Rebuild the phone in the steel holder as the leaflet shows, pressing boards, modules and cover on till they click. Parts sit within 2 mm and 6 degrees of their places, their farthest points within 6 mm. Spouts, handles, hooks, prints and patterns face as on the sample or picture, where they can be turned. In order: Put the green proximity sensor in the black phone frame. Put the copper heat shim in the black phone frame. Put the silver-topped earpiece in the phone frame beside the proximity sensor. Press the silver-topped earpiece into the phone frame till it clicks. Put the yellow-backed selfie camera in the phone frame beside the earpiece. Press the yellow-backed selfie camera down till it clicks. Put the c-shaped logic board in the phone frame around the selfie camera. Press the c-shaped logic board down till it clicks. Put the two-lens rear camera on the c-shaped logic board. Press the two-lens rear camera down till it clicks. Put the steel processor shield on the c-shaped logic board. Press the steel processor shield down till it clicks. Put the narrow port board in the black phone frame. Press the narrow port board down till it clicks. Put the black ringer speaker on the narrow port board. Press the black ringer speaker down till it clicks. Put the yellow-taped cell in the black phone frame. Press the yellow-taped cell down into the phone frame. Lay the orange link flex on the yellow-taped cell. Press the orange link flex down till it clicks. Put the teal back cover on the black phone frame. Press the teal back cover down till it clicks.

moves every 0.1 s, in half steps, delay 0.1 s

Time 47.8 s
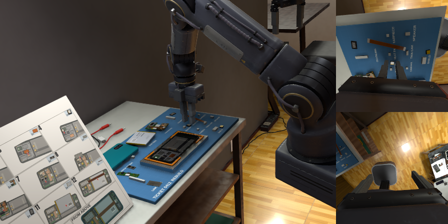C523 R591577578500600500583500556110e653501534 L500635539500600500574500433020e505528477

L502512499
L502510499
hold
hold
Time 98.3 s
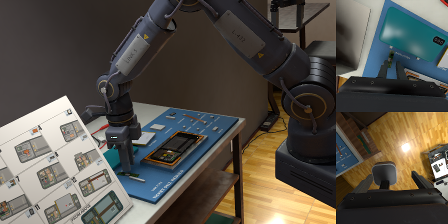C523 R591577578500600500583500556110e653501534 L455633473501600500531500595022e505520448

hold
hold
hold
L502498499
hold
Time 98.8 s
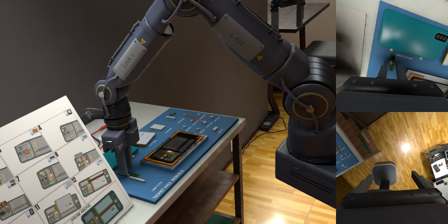C523 R591577578500600500583500556110e653501534 L455635472500600501536499593022e504520447

hold
L502506499
L502516499498500501500
L502518499
L503512501
hold
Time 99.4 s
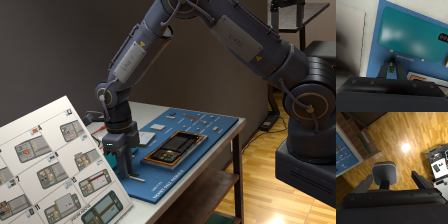C523 R591577578500600500583500556110e653501534 L455637472500600500536500593022e503521448

hold
hold
L503502498500500500497
hold
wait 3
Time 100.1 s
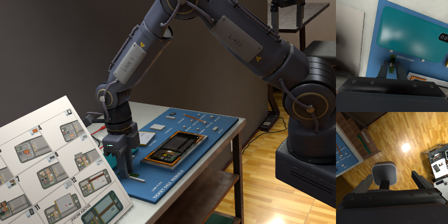C523 R591577578500600500583500556110e653501534 L455637472500600500536500593019e503521448

L502502499500500500497
hold
L502502499500500500497
hold
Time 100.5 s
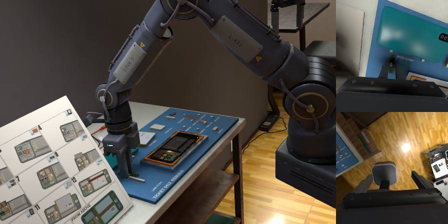C523 R591577578500600500583500556110e653501534 L455637473500600500536500593014e503521448

L502502499500500500497
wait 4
L503494498
L505482501
L514466512500502500500
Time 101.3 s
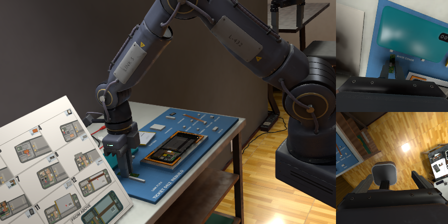C523 R591577578500600500583500556110e653501534 L455636473500600500536500593014e504521448

L529458525500504500500
L547468542500506500500
L561484554500508500500
L572494564500510500500
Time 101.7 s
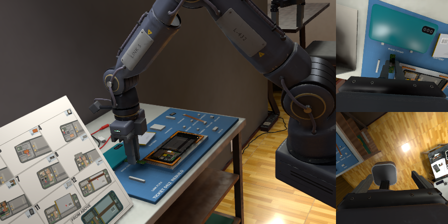C523 R591577578500600500583500556110e653501534 L464630481500600500540500592014e509515450

L574496568500510500500
L576498568500510500500
L574498568500510500500
L576498568502510499500
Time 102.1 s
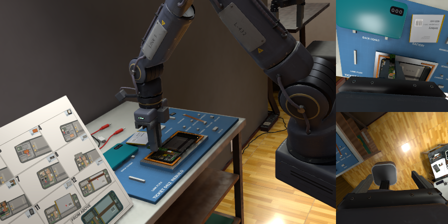C523 R591577578500600500583500556110e653501534 L479630495500600500546500589014e513513455

L574498568502510499500
L572500564500510500500
L566500558500510500500
L549502543
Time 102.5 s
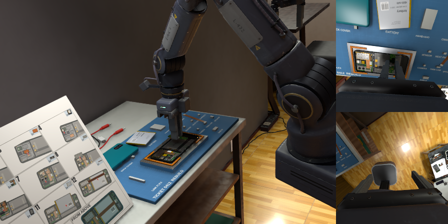C523 R591577578500600500583500556110e653501534 L493630508500600500553500585014e516512463

L530504526502504499500
L514504512
hold
hold
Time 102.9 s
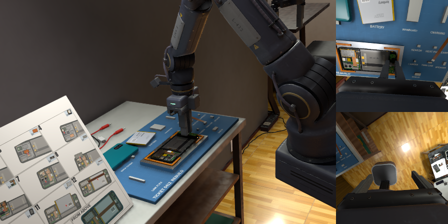C523 R591577578500600500583500556110e653501534 L497631512500600500554500584014e517512465

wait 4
L500502500
L500506500498500501500
L502506499
L502504499
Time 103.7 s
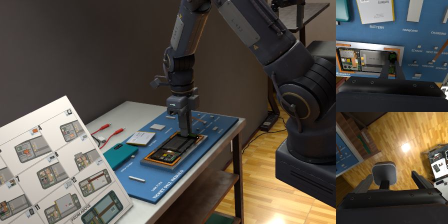C523 R591577579500600500583500556110e653501534 L497632512500600500554500584014e516513466

hold
hold
hold
L502498499501500502503
hold
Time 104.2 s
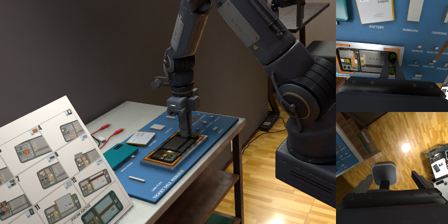C523 R591577578500600500583500556110e653501534 L497632512500600500554500584014e516513467

hold
L502494499
Le496502493
hold
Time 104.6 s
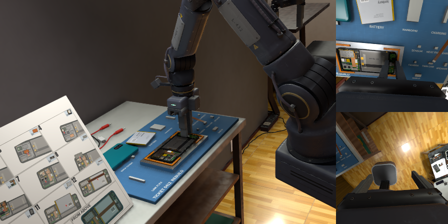C523 R591577578500600500583500556110e653501534 L497632512499600500554500584017e516512466

hold
hold
L501498497500500500483
hold
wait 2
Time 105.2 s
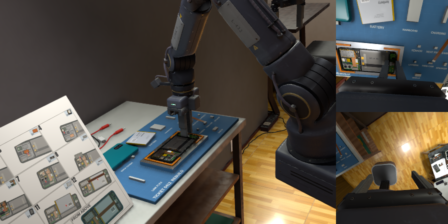C523 R591577578500600500583500556110e653501534 L497632512499600500554500584004e516513465

hold
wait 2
L502500496
L503502493
L501508495
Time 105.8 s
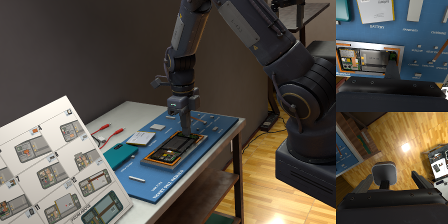C523 R591577578500600500583500556110e653501534 L497632512499600500554500584000e516513465

L501512497
L502520499
L502528499
L502530499
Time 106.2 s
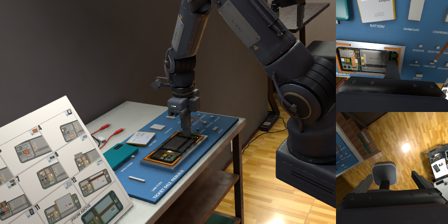C523 R591576578500600500583500556110e653501534 L497633512499600500554500584000e515513466

L501530497499498498500
hold
hold
L501506497
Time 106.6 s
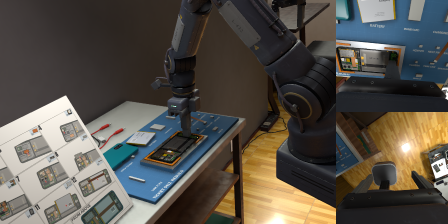C523 R591577578500600500583500556110e653501535 L497633512499600500554501584000e515513466

L502486499
L502482499
L503484498
hold
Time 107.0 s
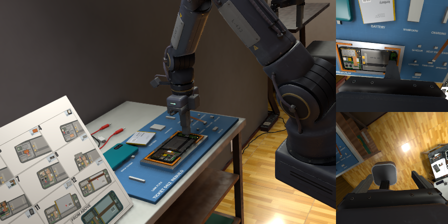C523 R591577579500600500583500556110e653501534 L497630512500600499554501584000e517512464

hold
L499500510500492500521
L495498526500480500500
L491498550500462500500
